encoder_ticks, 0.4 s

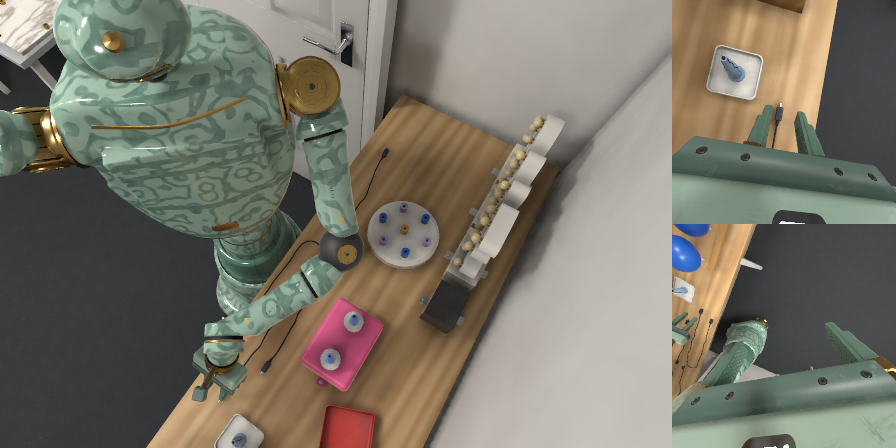R joints -30 142 -1 59 -61 99 131, 470 -544 468, 0 0 -100, 0 -100 0, 110. L joints 56 5 -83 77 57 -67 48, 479 -96 89, 34 -36 -87, -72 -69 1, 32. Torso joints 421. Base. Camera 582 182 1102, -40 7 -91, 22 98 -2
1710,3662,2042,2721,1351,3170,3536,110,2683,2109,1106,2924,2695,1280,2599,32,421,0,0,2048

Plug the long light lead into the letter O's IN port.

1711,3662,2041,2720,1350,3172,3535,110,2659,2091,1078,2852,2656,1358,2574,32,421,0,0,2048
